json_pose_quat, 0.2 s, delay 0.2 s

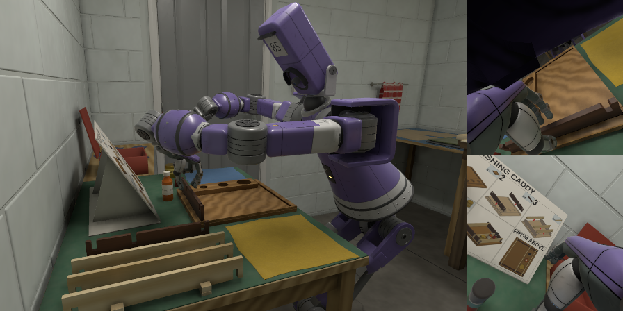R 580 -319 157, 31 0 -95, 95 9 31, 96, tips 15 -12 123, 24 105 124, 6 106 125, -10 40 66. L 527 8 93, 2 -9 -100, 91 40 -2, 27, tips 15 -25 125, 26 -67 125, 6 -67 125, -10 -38 66. Base. Camera 559 883 395, -19 -95 -23, -98 20 1
{"right": {"position": [0.580, -0.319, 0.157], "rotation": [0.117, 0.666, 0.729, 0.107], "gripper": 0.096, "thumb": [0.015, -0.012, 0.123], "index": [0.024, 0.105, 0.124], "middle": [0.006, 0.106, 0.125], "ring": [-0.010, 0.040, 0.066]}, "left": {"position": [0.527, 0.008, 0.093], "rotation": [0.033, 0.545, 0.837, -0.033], "gripper": 0.027, "thumb": [0.015, -0.025, 0.125], "index": [0.026, -0.067, 0.125], "middle": [0.006, -0.067, 0.125], "ring": [-0.010, -0.038, 0.066]}, "base": [0.000, 0.000, 0.000]}

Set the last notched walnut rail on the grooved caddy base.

{"right": {"position": [0.580, -0.319, 0.156]}, "left": {"position": [0.550, 0.059, 0.101], "rotation": [0.027, 0.412, 0.911, -0.028], "gripper": 0.029, "index": [0.024, -0.068, 0.125], "middle": [0.006, -0.068, 0.125], "ring": [-0.010, -0.040, 0.066]}}
